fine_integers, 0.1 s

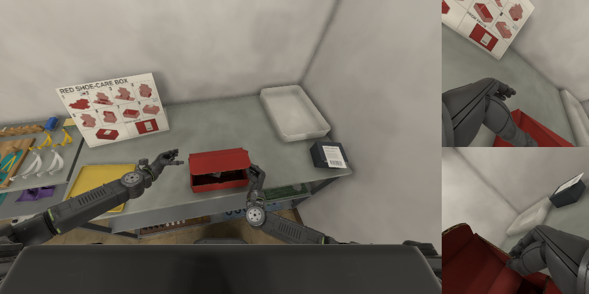R 428 -111 126, 85 53 -5, 52 -85 -2, 0, tips 13 31 104, 17 43 106, 2 44 105, -10 42 102, -23 42 91. L 466 178 132, 38 -89 -23, -80 -45 39, 81, tips 13 11 103, 18 -86 105, 3 -90 105, -10 -90 102, -23 -87 86. Base. Head 0 56. Camera 122 1 714, 56 0 -83, 0 -100 0
42813,-11134,12592,-19563,-5338,-18544,0,1273,3107,10443,1662,4286,10554,202,4413,10517,-1039,4175,10160,-2253,4239,9110,46639,17790,13199,18149,-7173,10799,8060,1305,1078,10280,1778,-8579,10531,331,-8977,10537,-1044,-8997,10196,-2306,-8653,8649,0,0,0,-7,9770

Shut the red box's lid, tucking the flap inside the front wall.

42861,-11097,12480,-19519,-5361,-18483,0,1385,5050,9665,1702,3383,10235,343,3661,10125,-1027,4152,10135,-2259,4242,9110,50342,17090,12908,17503,-7325,8380,8060,1221,1109,10285,1794,-8921,10382,376,-8985,10545,-1060,-8996,10222,-2406,-8722,8646,-1,-18,2,16,9758
